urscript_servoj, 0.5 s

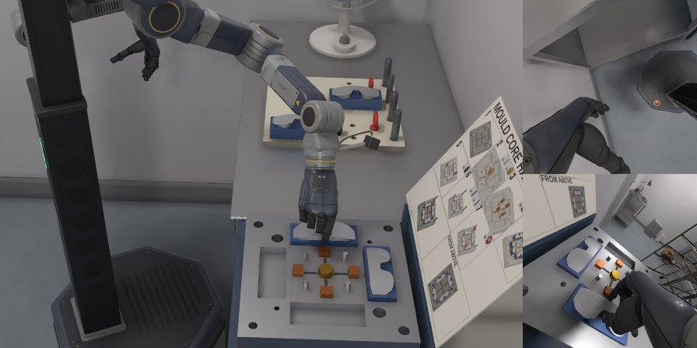R joints -6 56 93 89 -76 -58 37, 311 -566 77, 2 4 -100, -43 -90 -4, 7, tips 15 32 124, 15 63 125, 6 45 63, -10 42 56, -22 42 51. L joints -11 -41 13 135 -1 -100 0, 116 257 63, -67 14 -73, -75 -9 66, 96, tips 15 12 123, 21 -106 124, 4 -106 125, -13 -107 122, -28 -104 102. Torso joints 689. Base. Camera -244 -1524 1087, 31 72 -62, 92 -39 1
servoj([-0.1077, 0.9836, 1.6215, 1.5511, -1.3283, -1.0089, 0.6469]) # right
rq_move(236) # right
set_thumb([0.015, 0.032, 0.124]) # right
set_index([0.015, 0.063, 0.125]) # right
set_middle([0.006, 0.045, 0.063]) # right
set_ring([-0.010, 0.042, 0.056]) # right
set_little([-0.022, 0.042, 0.051]) # right
servoj([-0.1898, -0.7162, 0.2284, 2.3634, -0.0153, -1.7452, -0.0086]) # left
rq_move(0) # left
set_thumb([0.015, 0.012, 0.123]) # left
set_index([0.021, -0.106, 0.124]) # left
set_middle([0.004, -0.106, 0.125]) # left
set_ring([-0.013, -0.107, 0.122]) # left
set_little([-0.028, -0.104, 0.102]) # left
set_torso([0.689])
set_base([0.000, 0.000, 0.0000])

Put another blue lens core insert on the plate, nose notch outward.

servoj([-0.1071, 0.9833, 1.6215, 1.5496, -1.3269, -1.0101, 0.6471]) # right
rq_move(223) # right
set_thumb([0.015, 0.028, 0.124]) # right
set_index([0.015, 0.067, 0.125]) # right
set_ring([-0.011, 0.043, 0.056]) # right
set_little([-0.021, 0.041, 0.052]) # right
servoj([-0.1899, -0.7153, 0.2289, 2.3627, -0.0153, -1.7454, -0.0089]) # left
set_base([0.000, 0.000, -0.0001])
